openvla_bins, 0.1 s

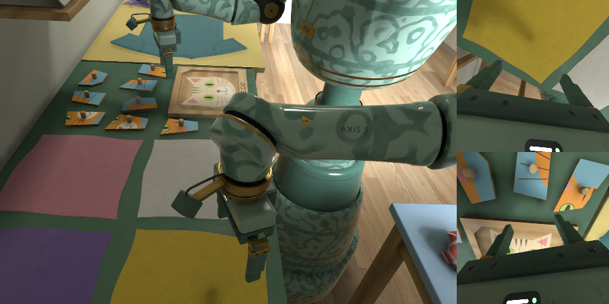R -185 -254 1027, -4 76 65, -32 -63 71, 78. L 14 135 526, -4 76 65, -35 -62 71, 110. Base. Camera 1307, 5 -76 -65

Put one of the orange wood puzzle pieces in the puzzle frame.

120 131 131 128 125 125 174 128 128 128 128 128 128 255 128 128 128
